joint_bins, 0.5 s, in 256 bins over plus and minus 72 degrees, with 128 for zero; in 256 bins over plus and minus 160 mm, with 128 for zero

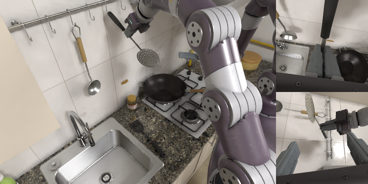R joints 39 10 32 128 -77 -98 77, 418 -200 566, 76 62 17, -35 18 92, 94. L joints -31 44 -16 68 -21 46 -148, 632 -83 621, 67 -9 -74, -15 -99 -1, 8. Torso joints 985. Camera 137 466 946, 48 -57 -67, -79 -62 -4

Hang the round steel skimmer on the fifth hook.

127 128 128 128 129 128 128 255 127 123 138 154 48 87 208 0 128
